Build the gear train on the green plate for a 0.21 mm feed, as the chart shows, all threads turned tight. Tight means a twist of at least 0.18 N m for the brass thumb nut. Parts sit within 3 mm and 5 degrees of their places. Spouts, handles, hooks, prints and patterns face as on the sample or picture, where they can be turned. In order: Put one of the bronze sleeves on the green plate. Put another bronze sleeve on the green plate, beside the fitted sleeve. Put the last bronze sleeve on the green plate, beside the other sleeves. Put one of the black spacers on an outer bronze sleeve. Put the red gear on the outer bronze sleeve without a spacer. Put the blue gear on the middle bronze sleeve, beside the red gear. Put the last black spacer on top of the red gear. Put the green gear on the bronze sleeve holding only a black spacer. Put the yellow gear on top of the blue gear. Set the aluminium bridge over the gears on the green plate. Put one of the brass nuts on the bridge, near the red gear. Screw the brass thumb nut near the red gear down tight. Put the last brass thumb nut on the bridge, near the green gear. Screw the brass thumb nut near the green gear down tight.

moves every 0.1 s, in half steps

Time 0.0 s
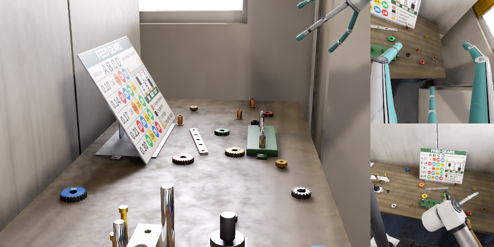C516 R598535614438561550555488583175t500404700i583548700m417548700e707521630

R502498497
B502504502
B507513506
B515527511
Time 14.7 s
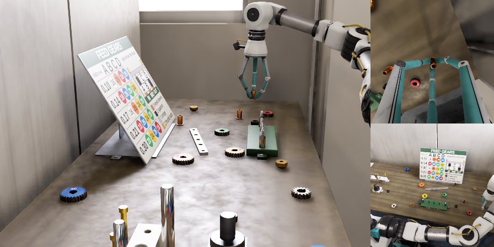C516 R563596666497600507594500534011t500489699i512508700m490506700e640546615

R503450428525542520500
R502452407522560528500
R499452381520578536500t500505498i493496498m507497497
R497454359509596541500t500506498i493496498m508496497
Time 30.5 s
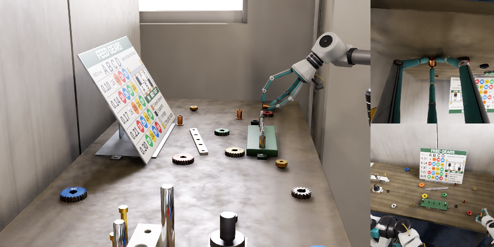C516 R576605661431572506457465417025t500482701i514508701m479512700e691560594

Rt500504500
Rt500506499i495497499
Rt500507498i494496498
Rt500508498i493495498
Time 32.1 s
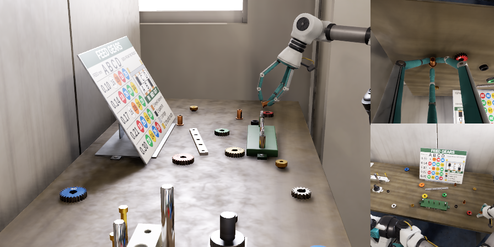C516 R575601661462592502447480417022t500487701i513508702m479512699e676545601

R484490499496500443500
R486490500497500444500
R484492499496500446500
R487494499497500448500
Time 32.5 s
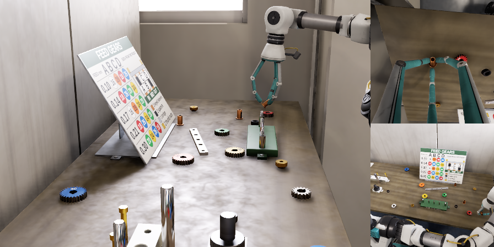C516 R575600661494600500444497418022t500487701i513508702m479512699e655538609

R488494497497502453500
R489494498497500456500
R489494498499500457500
R489496498498500458500
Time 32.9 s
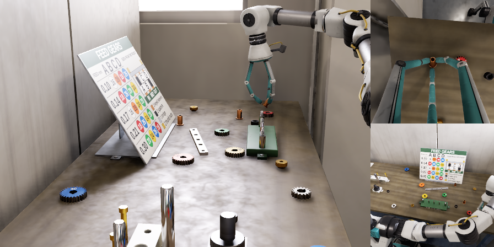C516 R575600662521598498444510418022t500487701i513508702m479512699e636534611

R488496497499500457500
R488498497497500453500
R486500496497498453500
R489506495497500463500
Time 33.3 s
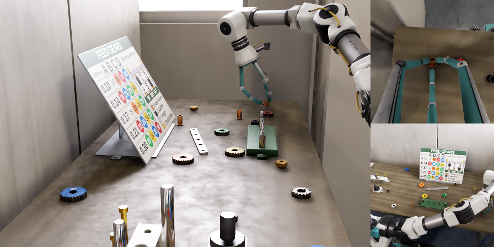C516 R574599661547588496449523417022t500487701i513508702m479512699e614529609

R493510496499500478500
R502512497501500491500
R504512498
R504512498
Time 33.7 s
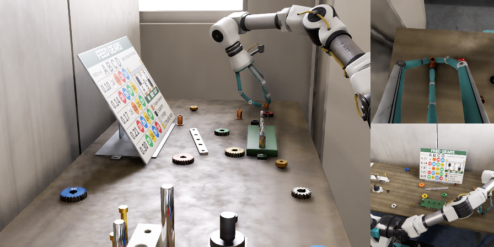C516 R573601661553585496451527417022t500487701i513508702m479512700e606530608

R502512497
hold
R503502495
hold
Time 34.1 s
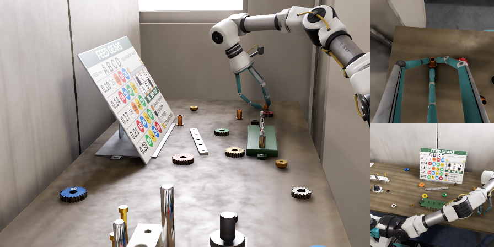C516 R573602661553585496451527417022t500487701i513508702m479512700e606530608

hold
Rt500503500i497496499
Rt500501500i499500500
Rt500499500i501501500m499501500
